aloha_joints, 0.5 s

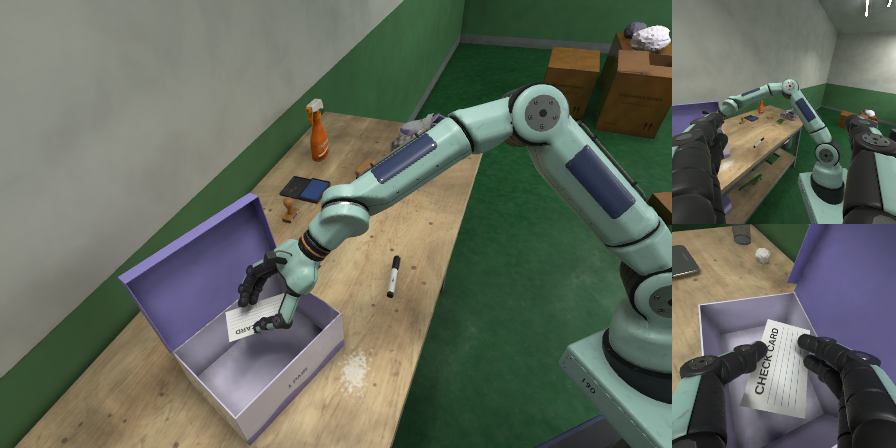R joints 42 29 29 87 -45 23 78, 775 -506 179, 72 -3 -70, 8 -99 13, 43, tips 0 -33 176, 15 27 176, -15 38 178. L joints -20 -1 -18 104 25 116 -42, 390 66 537, -21 -98 -7, -97 19 16, 152, tips 0 92 177, 15 -91 178, -15 -91 178. Torso joints 512. Camera 764 22 843, -23 -71 -67, -93 36 -6
[-0.345, -0.010, -0.316, 1.821, 0.444, 2.026, -0.738, 1.00, 0.000, 0.092, 0.177, 0.015, -0.091, 0.178, -0.015, -0.091, 0.178, 0.726, 0.505, 0.509, 1.518, -0.788, 0.404, 1.354, 0.28, 0.000, -0.033, 0.176, 0.015, 0.027, 0.176, -0.015, 0.038, 0.178, 0.512]

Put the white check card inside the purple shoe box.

[-0.345, -0.010, -0.316, 1.821, 0.444, 2.027, -0.739, 1.00, 0.000, 0.092, 0.177, 0.015, -0.091, 0.178, -0.015, -0.091, 0.178, 0.698, 0.546, 0.452, 1.527, -0.801, 0.331, 1.400, 0.18, 0.000, -0.026, 0.174, 0.015, 0.026, 0.176, -0.015, 0.028, 0.176, 0.512]
